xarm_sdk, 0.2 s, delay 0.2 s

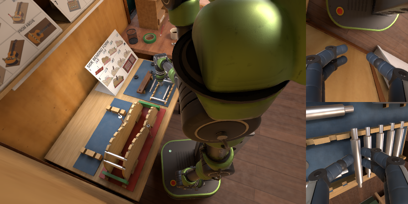R 150 -468 851, -19 -39 -90, -39 -81 43, 10, tips 0 -13 144, 12 13 146, -12 14 146. L 34 220 661, 0 0 -100, -100 0 0, 34, tips 0 26 146, 12 -25 147, -12 -25 147. Base. Camera 167 391 1846, 6 -56 -83, -99 4 -10
right.set_servo_cartesian([149.7, -468.0, 850.8, 154.3, -0.1, -25.7])
right.set_gripper_position(67)
right.move_thumb(0.0, -13.5, 144.1)
right.move_index(11.5, 13.5, 146.2)
right.move_middle(-11.5, 13.6, 146.5)
left.set_servo_cartesian([34.4, 220.1, 660.8, 179.9, 0.2, -90.0])
left.set_gripper_position(227)
left.move_thumb(0.0, 25.7, 145.6)
left.move_index(11.5, -25.0, 146.6)
left.move_middle(-11.5, -25.0, 146.6)
base.move(0.0, 0.0, 0.0)

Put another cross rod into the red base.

right.set_servo_cartesian([223.9, -427.5, 899.4, 159.3, -0.3, -25.4])
right.set_gripper_position(0)
right.move_thumb(0.0, 5.6, 135.0)
right.move_index(11.5, -3.5, 139.1)
right.move_middle(-11.5, -4.4, 138.4)
left.set_gripper_position(230)
left.move_thumb(0.0, 26.2, 145.8)
left.move_index(11.5, -25.3, 146.7)
left.move_middle(-11.5, -25.3, 146.7)
